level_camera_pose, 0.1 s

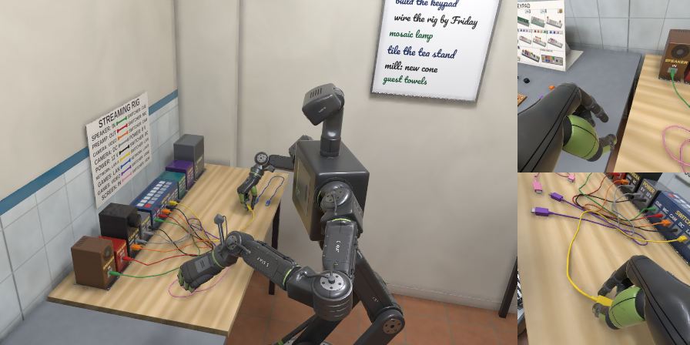R -4 990 1777, 16 96 -23, -85 1 -53, 2, tips 15 35 124, 16 60 126, 6 44 66, -9 41 58, -21 40 53. L -169 845 1071, -22 87 43, 90 1 45, 10, tips 15 -29 124, 15 -65 126, 6 -43 74, -10 -40 66, -21 -39 59. Base. Camera 1826, 2 42 91, 100 -4 0
R499748694516596477415501447002t500500500i500500500m500500500r500500500l500500500 L458711518478587543590501545010t500500500i500500500m500500500r500500500l500500500 B500500500

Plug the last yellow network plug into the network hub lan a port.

R498748699518596481425501434000t501513496i502487496m500500498r499501499l500501499 Lt499499500m500501499r500500499
